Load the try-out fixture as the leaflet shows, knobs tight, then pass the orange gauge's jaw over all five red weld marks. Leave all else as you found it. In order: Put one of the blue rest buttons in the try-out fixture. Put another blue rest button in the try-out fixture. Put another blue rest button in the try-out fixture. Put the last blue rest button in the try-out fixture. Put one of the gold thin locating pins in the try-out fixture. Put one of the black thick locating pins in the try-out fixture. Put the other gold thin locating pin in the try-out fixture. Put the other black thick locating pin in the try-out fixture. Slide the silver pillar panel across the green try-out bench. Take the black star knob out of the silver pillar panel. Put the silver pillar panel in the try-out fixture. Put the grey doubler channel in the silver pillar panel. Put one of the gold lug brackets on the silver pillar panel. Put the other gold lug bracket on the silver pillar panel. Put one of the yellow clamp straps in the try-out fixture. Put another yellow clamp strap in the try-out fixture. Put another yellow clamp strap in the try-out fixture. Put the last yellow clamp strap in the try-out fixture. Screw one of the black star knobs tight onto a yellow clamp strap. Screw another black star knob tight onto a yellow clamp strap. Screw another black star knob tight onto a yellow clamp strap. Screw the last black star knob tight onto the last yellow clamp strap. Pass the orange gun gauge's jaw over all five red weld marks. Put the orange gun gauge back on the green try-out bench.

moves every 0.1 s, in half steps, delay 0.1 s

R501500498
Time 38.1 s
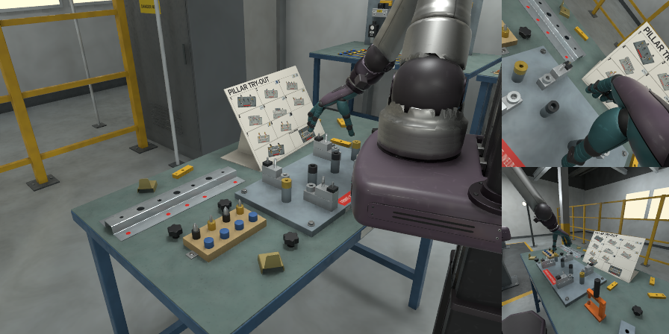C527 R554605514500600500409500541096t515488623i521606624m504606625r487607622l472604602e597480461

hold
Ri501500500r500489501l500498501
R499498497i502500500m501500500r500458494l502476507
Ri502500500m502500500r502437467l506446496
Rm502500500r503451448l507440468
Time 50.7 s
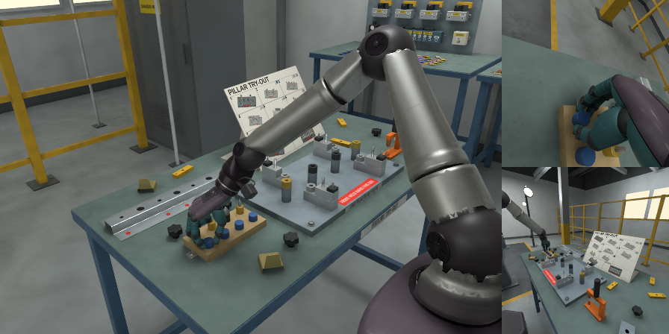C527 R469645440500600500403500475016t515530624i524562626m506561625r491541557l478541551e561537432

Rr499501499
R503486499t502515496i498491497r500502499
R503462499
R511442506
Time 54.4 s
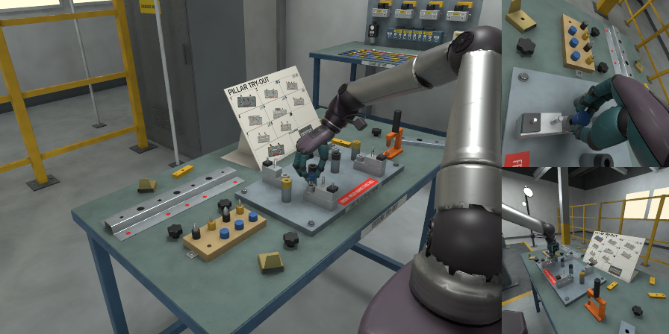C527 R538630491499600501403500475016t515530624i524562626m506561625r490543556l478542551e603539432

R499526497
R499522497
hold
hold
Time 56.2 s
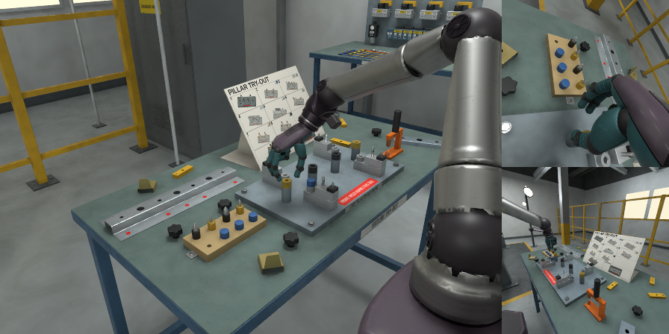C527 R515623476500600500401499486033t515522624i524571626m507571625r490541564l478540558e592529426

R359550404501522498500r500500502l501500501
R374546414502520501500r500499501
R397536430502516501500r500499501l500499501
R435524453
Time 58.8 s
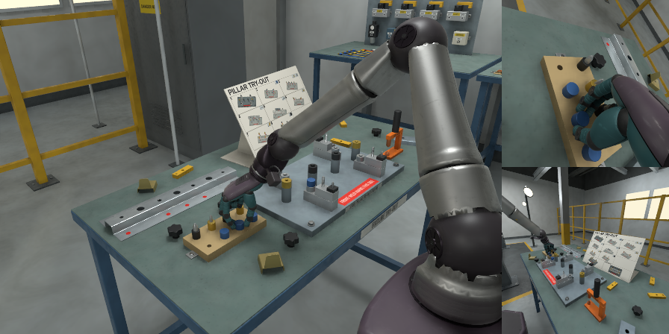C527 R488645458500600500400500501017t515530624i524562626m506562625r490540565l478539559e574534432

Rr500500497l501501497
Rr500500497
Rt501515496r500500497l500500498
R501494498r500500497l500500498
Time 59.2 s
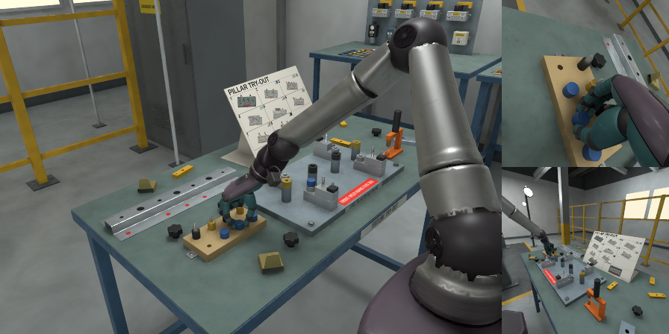C527 R488645458500600500400500501016t515531624i524562626m505561625r490540561l479540555e574534432

R501472498
R503446499r500501497l500501498
R511426506500504500500
R518418512500508500500
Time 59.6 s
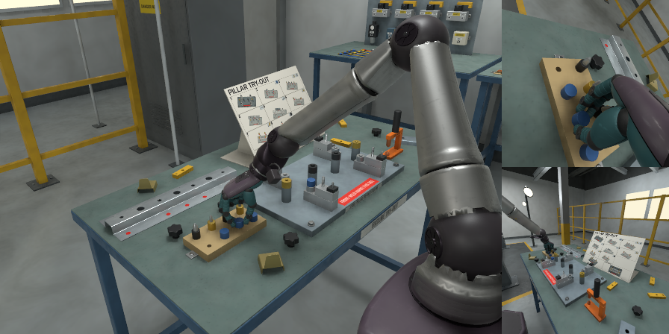C527 R488640458500600500400500501016t514531624i524562626m505561625r490540558l479540553e575531428

R531424522500516500500r499501499l500501499
R543430533500524500500
R561442547500532500500
R579450560500542500500r500501499l500501499
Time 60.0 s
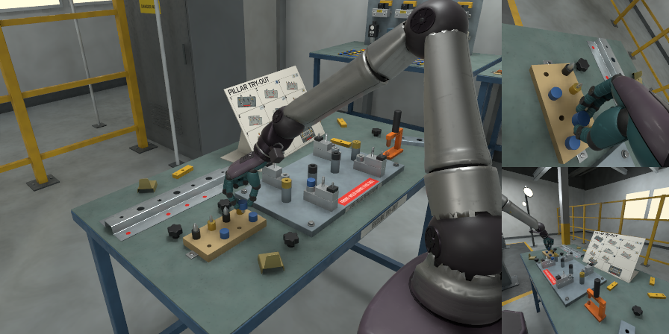C527 R492628462500600500401500510016t514531624i524562626m505561625r490541557l478541552e579524420

R595462573498550499500
R608472582498556499500
R618482592500562500500
R628488600501568498500
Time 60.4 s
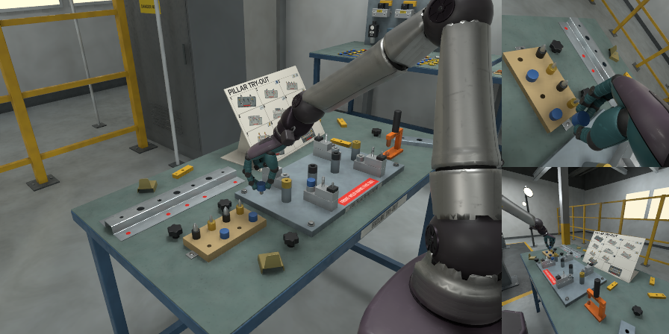C527 R507623474500600499407500536016t514531624i524562626m505561625r490542556l478542551e583519414

R633492603501572498500
R635492606501574498500
R636494605501572498500
R635494606501572498500
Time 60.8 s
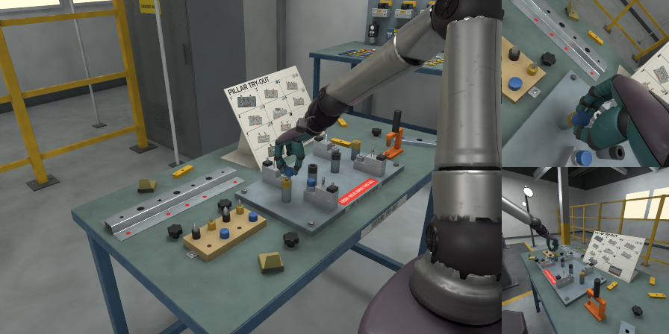C527 R527622490500600499427501569016t514531624i524562626m505561625r490542556l478542551e582518411

R636494605501572498500
R635494604501574498500
R636494605503574499500
R636494605503574499500
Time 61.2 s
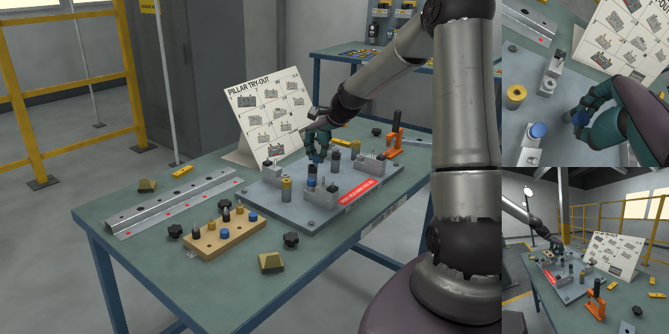C527 R548621507500600499460501592016t514531624i524562626m505561625r490542556l478542551e577519414

R635496606503572499500
R633500603501570498500
R622508597501566498500
R612516587501560498500i498489496m501495498r500501500
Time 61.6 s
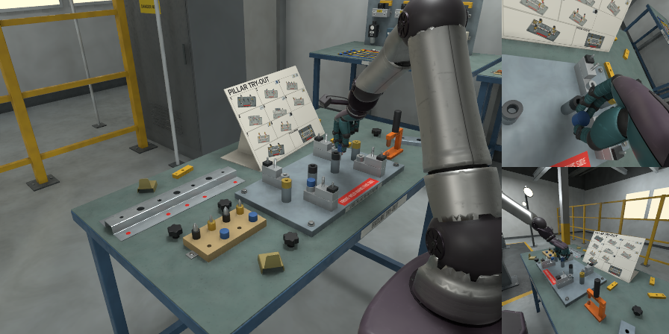C527 R569621524500600499498501600016t514531624i524562626m505561625r490542556l478542551e570525422

R588528569501548498500
R564536549501536498500
R537532527
hold
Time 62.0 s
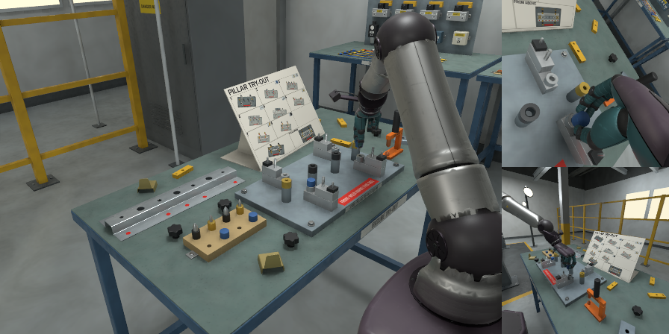C527 R583625535500600499524501597016t514530624i524561626m507561625r490543556l478542551e566534431

hold
hold
hold
hold
hold
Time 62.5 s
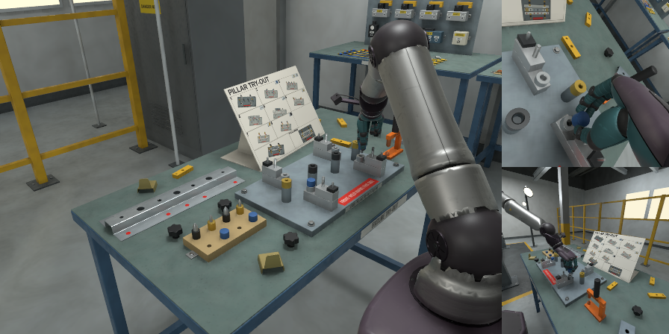C527 R584627536500600499526501597016t514530624i524561626m507561625r490543556l478542551e565535432

R499498497
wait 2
R497500496504502502500
R497504496505502503500
R497510496
R497518496
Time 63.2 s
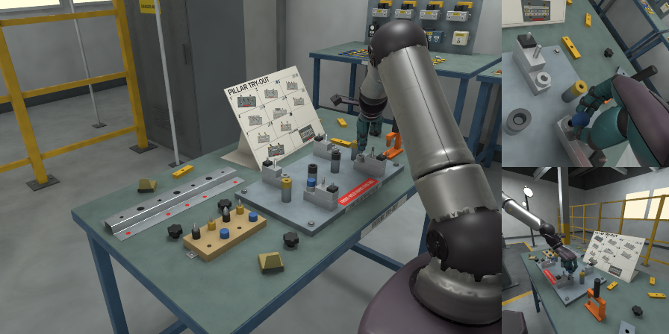C527 R584628536499600501527499596016t514530624i524561626m507561625r490543556l478542551e565535431

R500522496
R499524497t503516495i498490497
R501522498
R501518498
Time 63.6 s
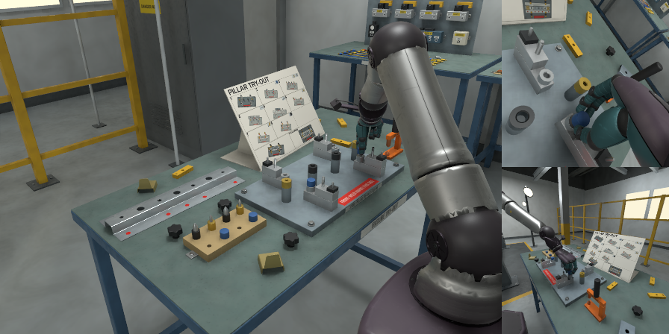C527 R584632536499600501527499596016t514530624i524562626m507561625r490543556l478542551e565536433

R501512498
hold
hold
hold
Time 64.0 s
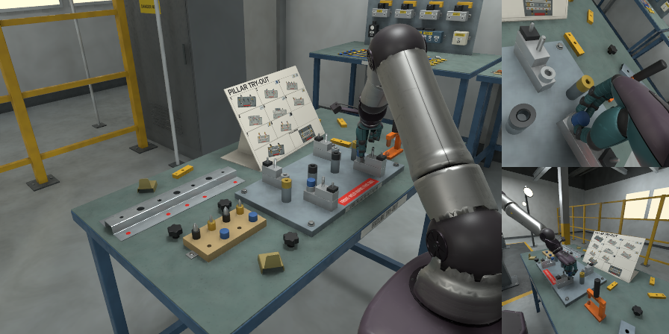C527 R584633536499600502527499596016t514530624i524562626m507562625r490543556l478542551e566537433

R499498497t501508498i499495498m500497499
R499492497t500499500i500499500m500499500
R498472495t500498500i500502500m500502500
R495450493t500496500i500504500m500504500
R484430484t500493500i500510500m500509500r500499502l500499501
R471426475t501494500i500508499r500500504l501498505
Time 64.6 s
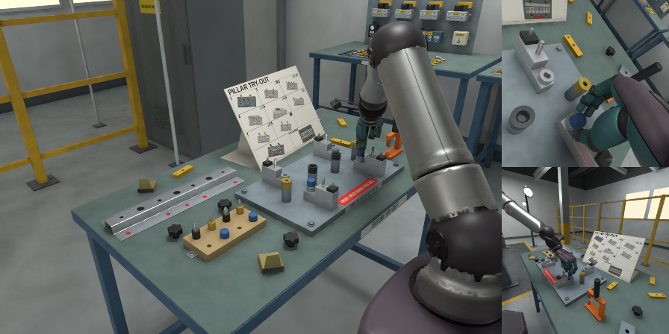C527 R583628536499600502527499596026t514526624i524567626m507566625r490543556l478542551e565534431

R451434460t501497500i500504499m500504500r500499503l500499503
R436446446r500498506l501498505
R415460430r500498505l500500503
R398474416r500499505
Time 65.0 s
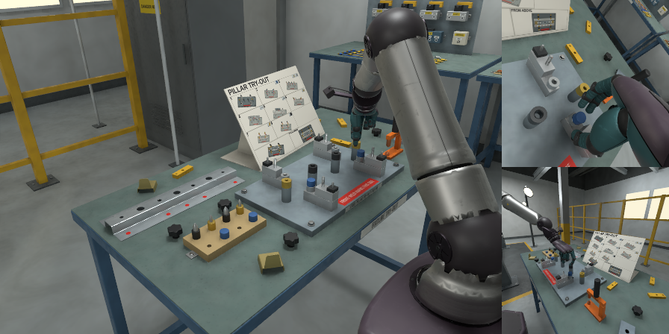C527 R574619529499600502527499596033t515523624i524571625m507571625r490540563l478540557e559528422

R379488404r500500502l500500502
R370500396498500499500r500500502e412478411
R364510391r500500501e409486409
R360516389l501500501e410494407
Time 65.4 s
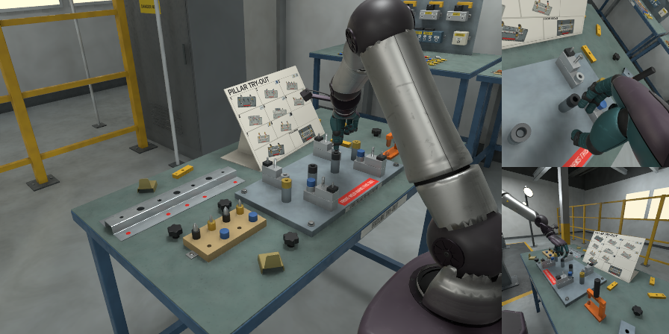C527 R554618513499600502527499596033t515523624i524571625m507571625r490540566l478540559e546523408

R360518389e413498404
R361518387498500499500l500499501
R361520387
R360520389
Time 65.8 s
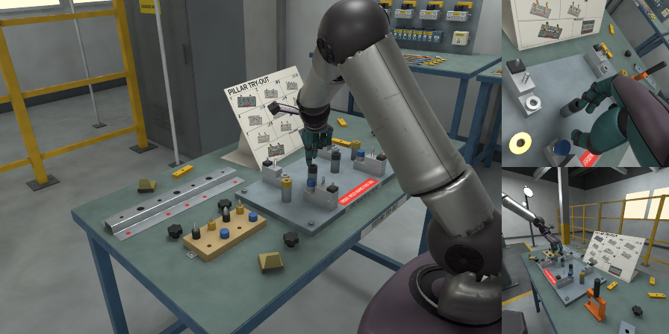C527 R532621496499600501527499596033t515523624i524571625m507571625r490540566l478539560e533523392

R360522389
R362524390498500499500
R367530393
R377538400
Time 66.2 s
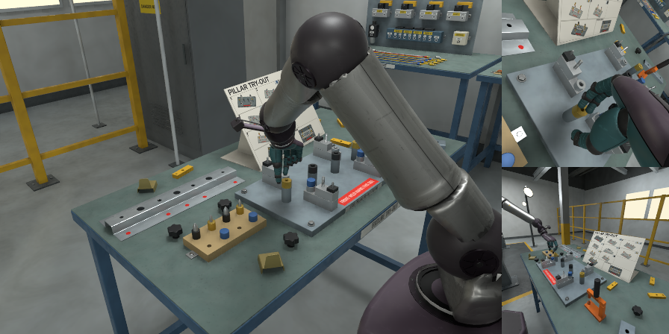C527 R510625478500600501527499596033t515523624i524571625m507571625r490540566l478539560e523527377

R400546420
R427550442
R459538466
R482522483
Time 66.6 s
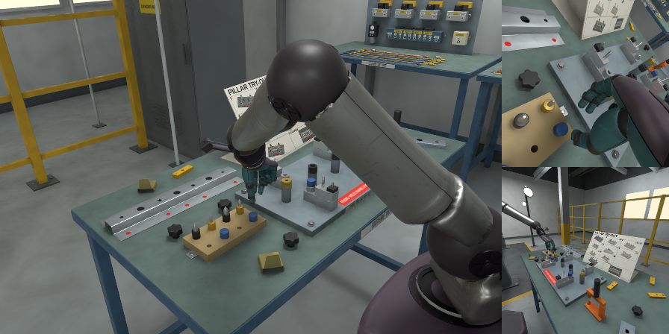C527 R496632467500600501527499596033t515523624i524571625m507571625r490540566l478539560e516533369

hold
hold
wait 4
R505498503
hold
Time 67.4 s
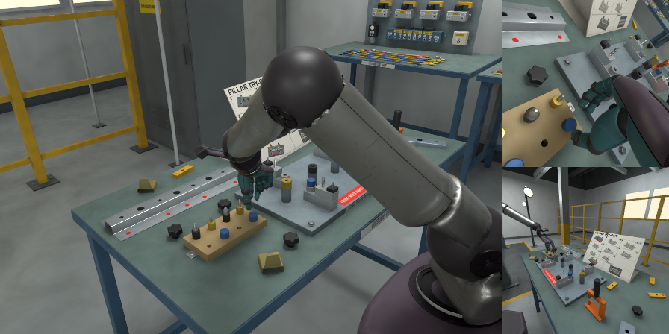C527 R496633467500600500527500596033t515523624i524571625m507571625r490540566l478539560e515534368

hold
hold
hold
R505520498
R505542498
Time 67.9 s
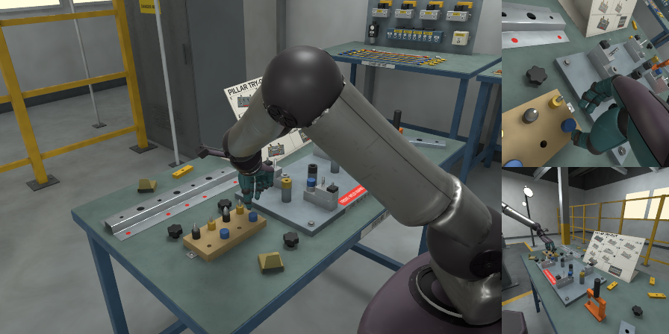C527 R496633467500600500527500596033t515523624i524571625m507571625r490540566l478539560e515534369

R506560497
R505562498t500505500i500496500m500495500
R504548497
R503530499499498502500t500505500i500496500m500495500
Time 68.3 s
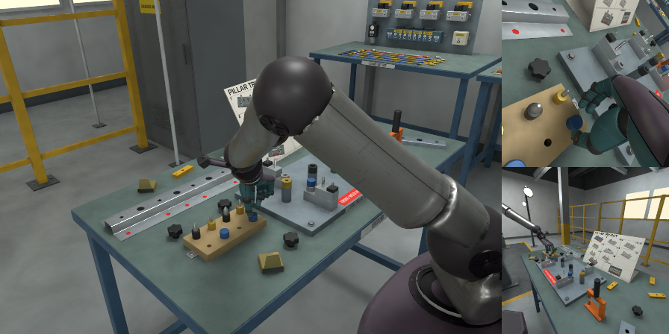C527 R496642467500600500527500596029t515525624i524569625m507568625r490540566l478539560e511539370

Rt500504500i500496500m500495500
Rt500504500i500496500m500495500
R503500499500500500500t500504500i500496500m500495500
Rt500499500i500496500m500501500
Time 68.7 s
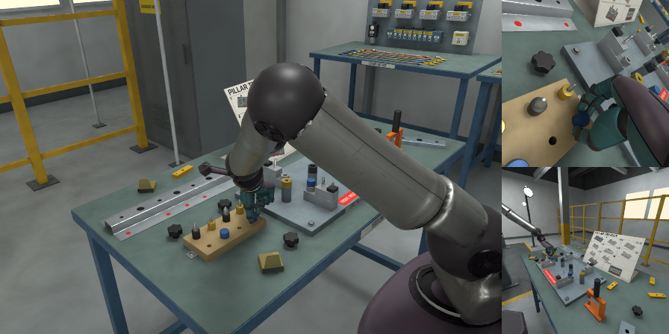C527 R496644467500600500526500597020t515529625i524564625m507563626r490540566l478539560e511539371

Ri500496501
Rt500505499i499500500m499497499
Rt501512497i499497498m499493498r500500498l501501498
Rr500500497
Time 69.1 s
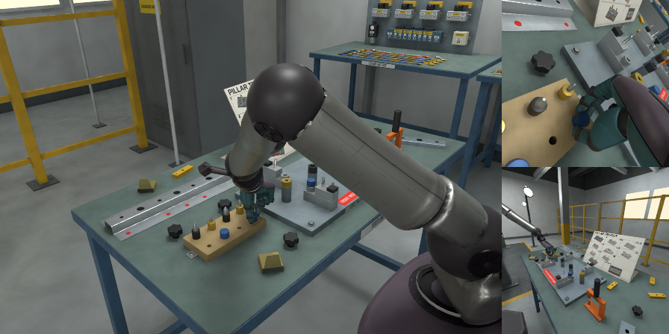C527 R496644466500600500526500596018t515529624i524563626m506563625r490540566l478539560e510539371

Ri499495498r500500497l501501497
Rt500511497m500494498r500500497
R504494502r500500497l500500498
R504470502r500500497l500500498
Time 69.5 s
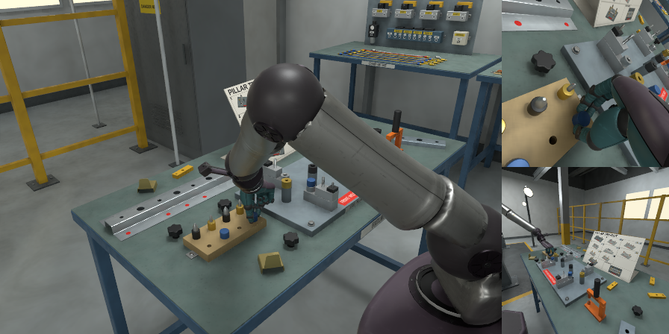C527 R496644466500600500526500596017t515530624i523562625m506562625r490540562l479540556e510539371

R505440503r500500497l500500498
R508414507
R514402512500502500500m500493497r500501497l500501498
R523404524500504500500t500512497l500501498
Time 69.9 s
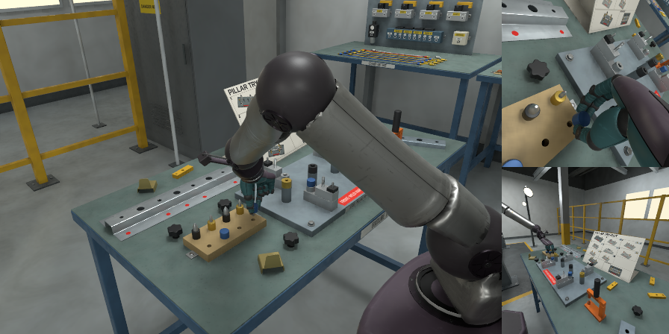C527 R497634467500600500527500596017t515530624i523562625m506562625r490540559l479540554e515533369

R531412535500506500500t500514496i499494499m500492497l500501498
R542426548500510500500t501515495i499494498m500491496r499501499l500501498
R550438559500510500500
R564452574500514500500r500501499
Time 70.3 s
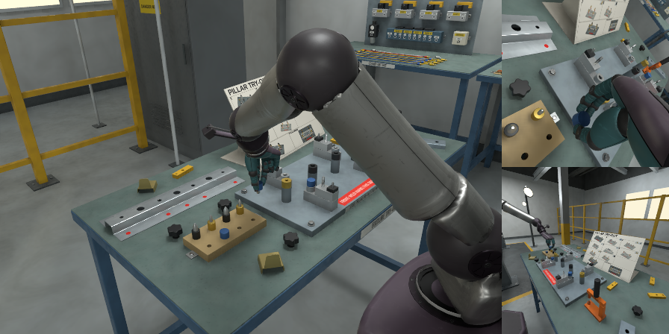C527 R502621474500600500531500595016t515531624i523562625m506562625r490542557l478542551e521529372

R575466587500516500500t500515496r500501499
R586480600500518500500
R595494609500518500500
R603504620500520500500
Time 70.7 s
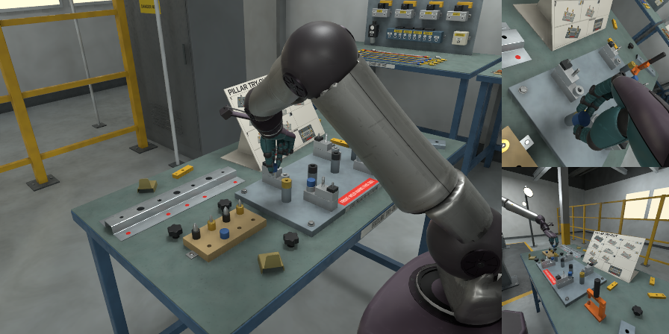C527 R514617489500600500539500592016t515531624i523562625m506562625r490542556l478542551e522529383

R609510626500522500500
R613514631500524500500
R614516633502524501500
R616518634502524501500
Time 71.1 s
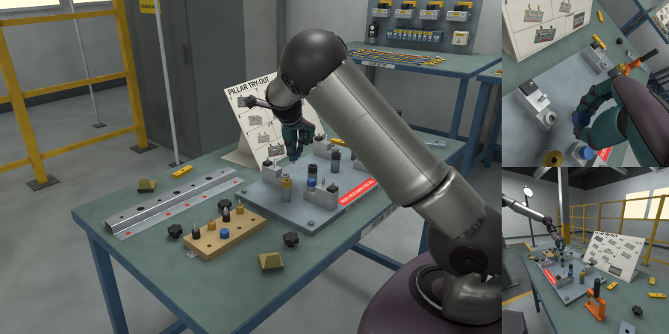C527 R531619509500600499550500586016t515531624i523562625m506562625r490542556l478542551e524535402

R616518634502524501500
R617518633500524500500
R615518632500522500500
R615520632502522501500
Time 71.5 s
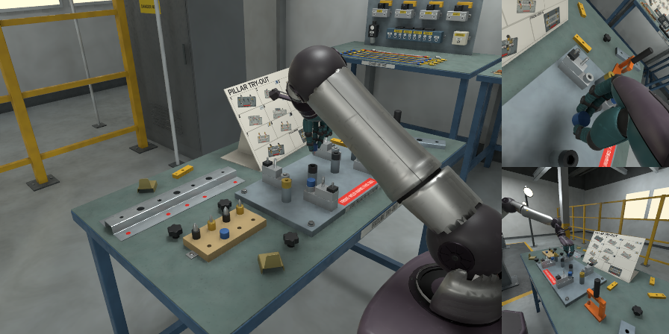C527 R548622531500600499561501579016t515531624i523562625m506562625r490542556l478542551e530545422

R610522629502522501500
R598524613503520499500i500495499r500501500
R579524589502516501500
R550518555502510501500
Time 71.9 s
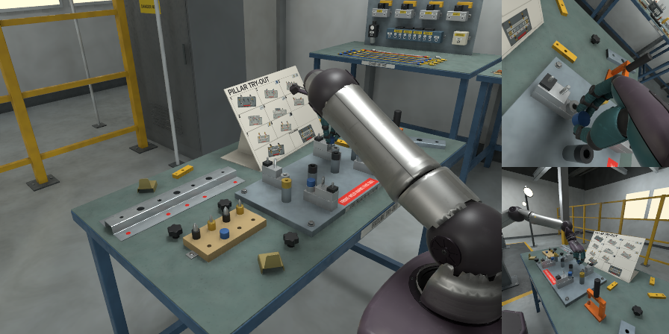C527 R565627551500600499570500571016t515531624i524562625m507562625r490543556l478542551e542560440

R526508528
hold
hold
hold
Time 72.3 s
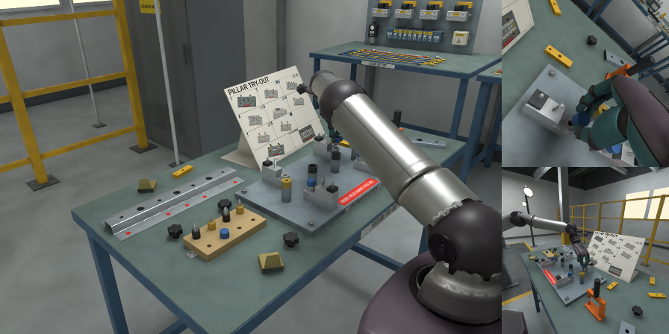C527 R567628554500600500571500570016t515531624i524562625m507562625r490543556l478542551e546564444

R502498496
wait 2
R497500496501500498500
R496504495504500497500
R496510495
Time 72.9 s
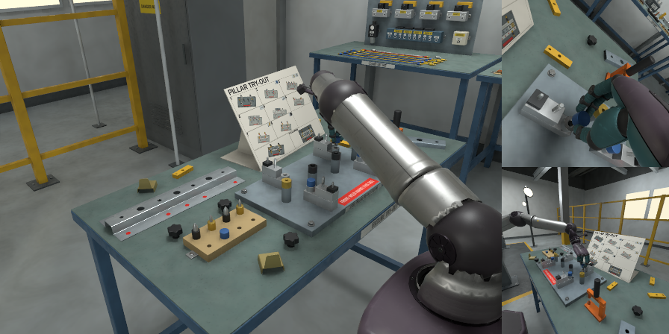C527 R567628553500600500571500570016t515531624i524562625m507562625r490543556l478542551e545564444

R497514496
R499518497501500498500
R501520498
R501520498
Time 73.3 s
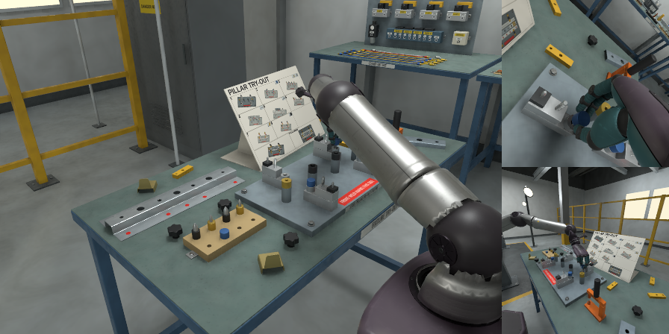C527 R567631553501600501571498570016t515531624i524562625m507562625r490543556l478542551e544565443

R501518498
hold
hold
Rt501516495i499496499m499490496
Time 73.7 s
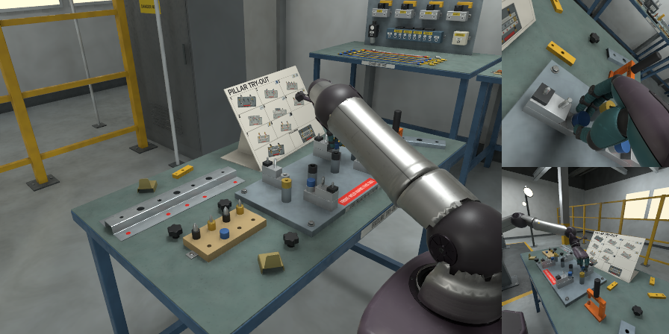C527 R567633553502600501571498570016t515531624i524562625m507562625r490543556l478542551e544566444

hold
hold
R502498496t501508498i499498499m500495498
R502492496t500499500i500499500m501500500
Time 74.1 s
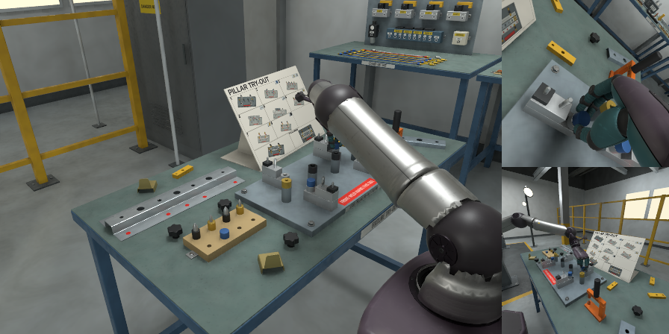C527 R567633553501600501571498570016t515531624i524562625m506562625r490543556l478542551e544566444

R500474496t500497500i500502500m500502500
R497452494t499496500i500504500m500504500
R488434484t500493500i500508500m500508500r500499502l500499501
R477428471t500494500i500506500r500500504l501497503
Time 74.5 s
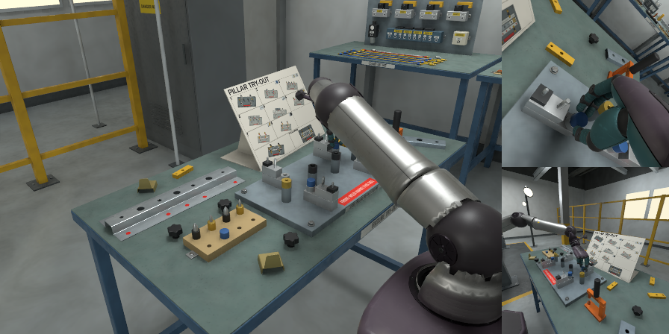C527 R567629553502600501571498570023t515527624i524566625m506565625r490543556l478542551e544563443

R465436456t500497500m500504500r500499504l500499504
R450446441l500499503
R437462424r500497504l500501504e439448432
R423474407r500498504l501499504e428450419
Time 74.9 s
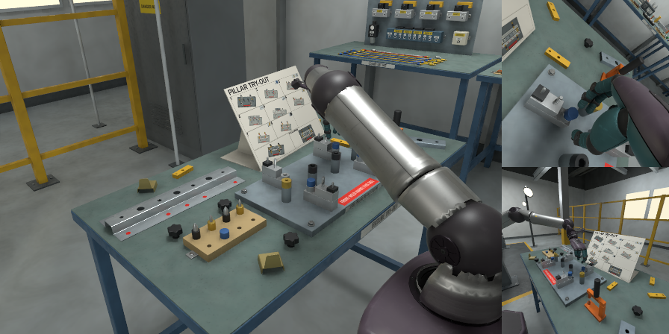C527 R561620546501600501571498570033t515523624i524570625m506571625r490542561l478540555e537554435

R410490394r500499505l501499504
R401500382r500500502
R396512374497500501500r500500502
R393518370
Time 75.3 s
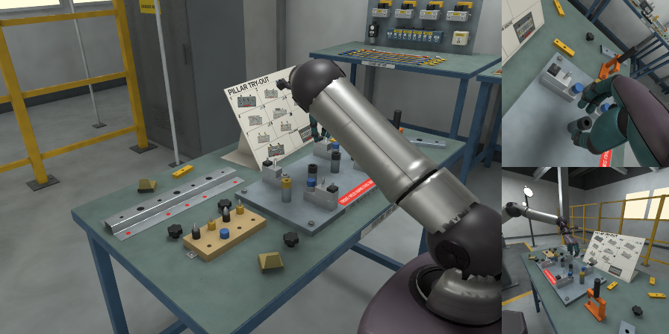C527 R547618530501600502571498570033t515523624i524570625m506571625r490540565l479539559e525547419

R391522370
R391524370
R390524369
R391524370
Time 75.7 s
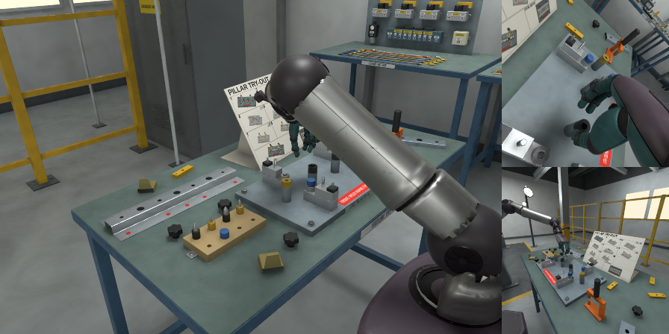C527 R530622510501600501571499571033t515523624i524570625m506571625r490540566l479539560e516543401

R391522370
R393522370
R391524370
R391524370
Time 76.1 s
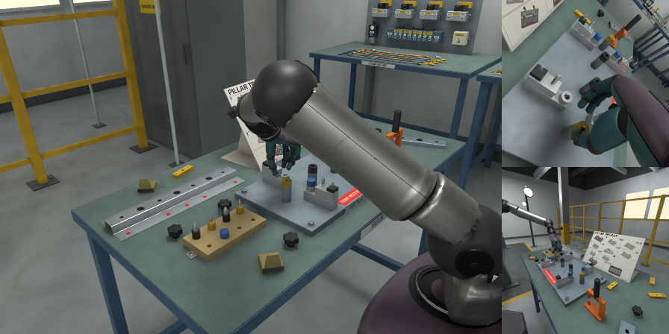C527 R512625489501600501571499571033t515523624i524570625m506571625r490540566l479539560e510542384

R391524370
R393524370499502502500
R393524370e480522411
R396524374e483524420
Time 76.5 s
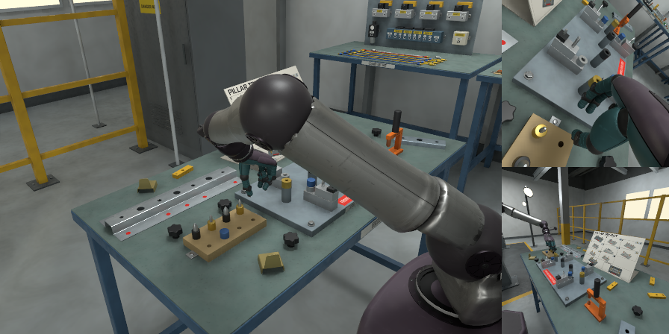C527 R495629469501600501571499570033t515523624i524570625m506571625r490540566l479539560e507544369

R407520387497500501500e486524431
R425516408
R453510440
R476504469
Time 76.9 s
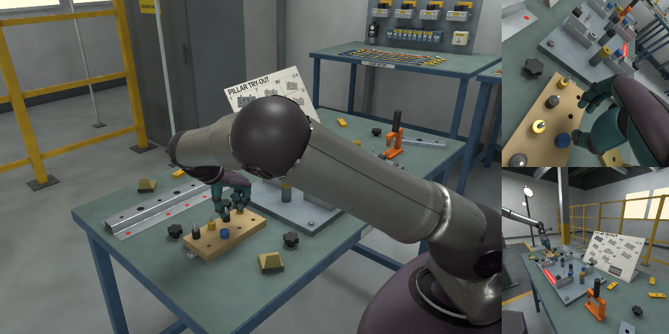C527 R480633451500600500571499570033t515523624i524570625m506571625r490540566l479539560e505548359

hold
hold
hold
hold
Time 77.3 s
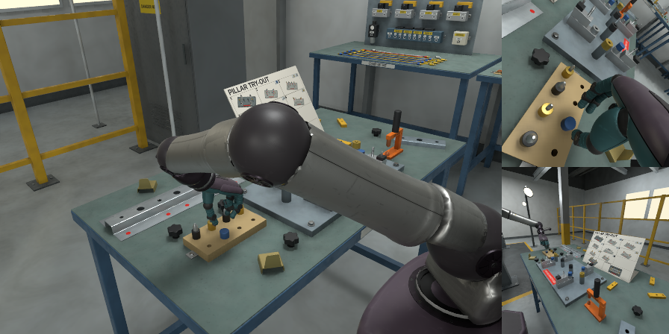C527 R478633449500600500571500570033t515523624i524570625m506571625r490540566l479539560e505548358

R502520501
R504542502
R504560502
R504560500t500505500i499495500m500495500
R504546500
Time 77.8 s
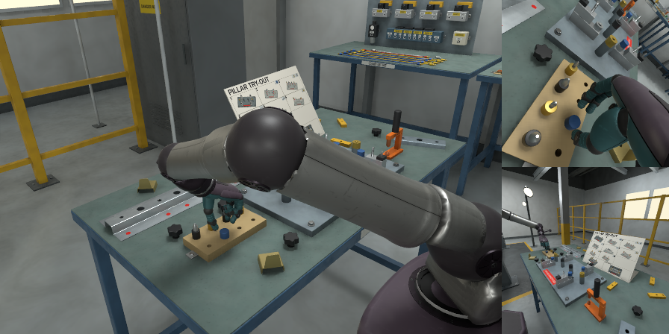C527 R478640449500600500571500570032t515523624i524570625m506571625r490540566l479539560e503552359

R504528500t500505500i500495500m500495500
Rt500505500i500495500m500495500
Rt500504500i500495500m500495500
Rt500504500i500495500m500495500
